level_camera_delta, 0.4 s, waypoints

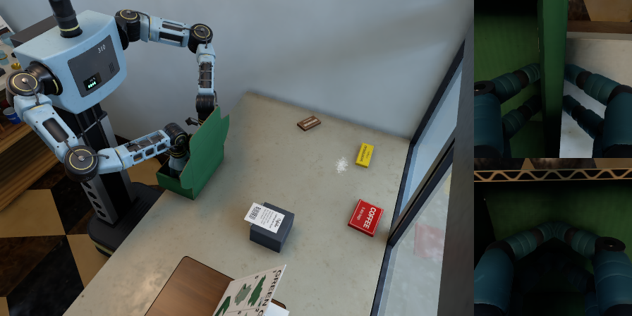R -205 1006 838, 1 100 0, 45 -1 89, 0, tips 18 -4 130, 19 6 130, -19 5 131, -19 -4 130. L -123 995 977, -4 100 -8, 44 9 89, 16, tips 18 15 129, 19 -17 129, -19 -17 129, -19 15 129. Base. Camera 1024, 0 73 68, 100 0 0

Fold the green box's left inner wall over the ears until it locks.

R499508499499500501500t500525484i500464471m500463470r500536470 L503501502501500500484t500488495i500525488m500522490r500476488 B500500500
